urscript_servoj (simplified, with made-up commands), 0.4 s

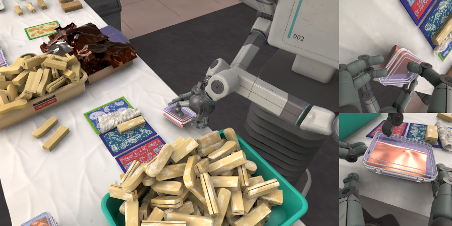R joints -52 3 0 123 -42 -8 133, 326 -332 818, 88 -7 -47, -4 -100 7, 126, tips 0 -81 143, 12 81 144, -12 76 146. L joints 52 -8 -92 87 36 -66 -154, 376 -301 854, 16 -44 -88, 29 -83 47, 36, tips 0 29 130, 12 -28 131, -12 -21 126. Torso joints 312. Camera 986 81 1641, -55 -42 -72, -61 79 1
right: servoj([-0.9068, 0.0606, 0.0055, 2.1435, -0.7394, -0.1346, 2.3148])
right: rq_move(0)
right: set_thumb([0.000, -0.081, 0.143])
right: set_index([0.012, 0.081, 0.144])
right: set_middle([-0.012, 0.076, 0.146])
left: servoj([0.9154, -0.1320, -1.6071, 1.5186, 0.6339, -1.1541, -2.6792])
left: rq_move(182)
left: set_thumb([0.000, 0.029, 0.130])
left: set_index([0.012, -0.028, 0.131])
left: set_middle([-0.012, -0.021, 0.126])
set_torso([0.312])

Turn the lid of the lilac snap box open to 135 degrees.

right: servoj([-0.8922, -0.0627, 0.0427, 2.1076, -0.7755, -0.0154, 2.2735])
right: set_thumb([0.000, -0.077, 0.145])
right: set_index([0.012, 0.066, 0.149])
right: set_middle([-0.012, 0.074, 0.146])
left: servoj([0.8968, -0.1264, -1.6240, 1.5057, 0.6228, -1.1255, -2.6757])
left: rq_move(178)
left: set_thumb([0.000, 0.030, 0.130])
left: set_middle([-0.012, -0.026, 0.131])
